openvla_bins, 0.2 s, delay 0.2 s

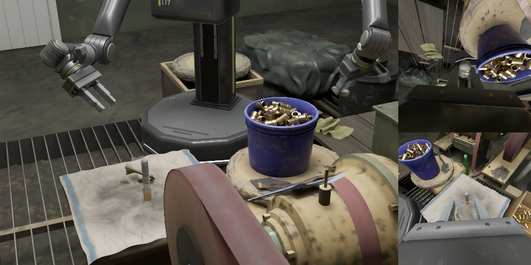R -270 -82 1581, 71 70 -2, -43 42 -80, 46. L 437 -134 1677, -25 58 77, -84 27 -48, 25. Camera 1175, -3 -89 -45

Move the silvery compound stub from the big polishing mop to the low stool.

128 123 126 128 128 128 108 128 123 126 128 128 128 0
